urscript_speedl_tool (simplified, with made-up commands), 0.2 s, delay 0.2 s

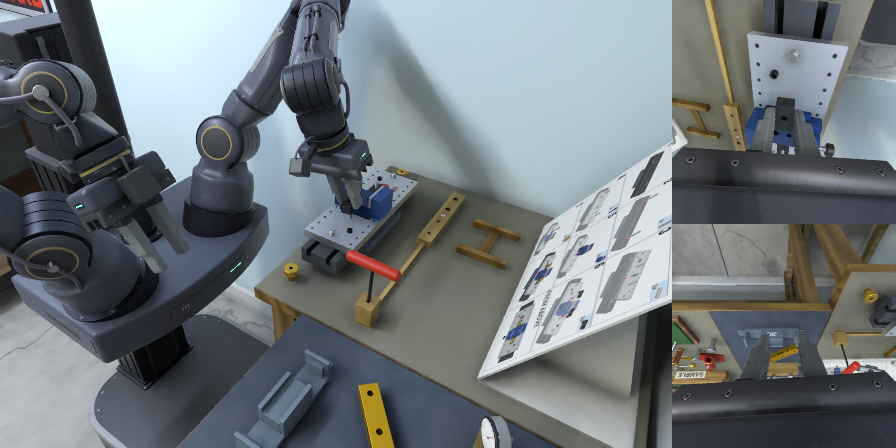R -210 387 442, 44 87 -22, 44 0 90, 30. L 32 444 660, 29 95 13, -81 17 55, 19. Base. Camera 547, 1 60 80, 100 -2 0

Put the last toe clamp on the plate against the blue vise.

right: speedl(in_tool([0.000, 0.000, 0.000, 0.00, 0.00, 0.00]), a=5)
right: rq_move(185)
left: speedl(in_tool([0.006, 0.003, 0.024, 0.00, 0.00, 0.00]), a=5)
left: rq_move(255)
set_base([0.000, 0.000, 0.00])
